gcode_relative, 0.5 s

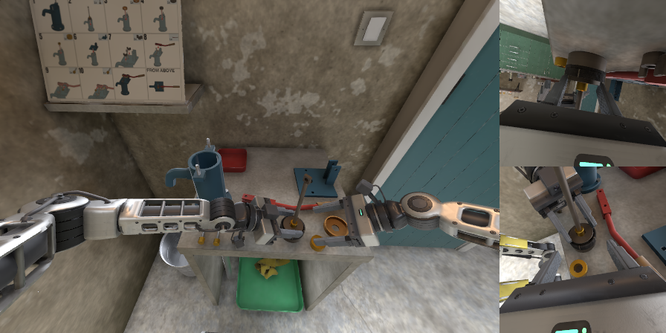R 384 -167 67, 16 79 -59, 98 -20 0, 86. L 395 -103 50, 20 -88 -44, 98 22 0, 54. Base. Head 3 41. Camera 124 4 493, 75 4 -66, 5 -100 0

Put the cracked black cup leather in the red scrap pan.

T2 G91 G1 X0.0 Y0.3 Z-0.5 A-0.4 B0.0 C0.0 S43.3
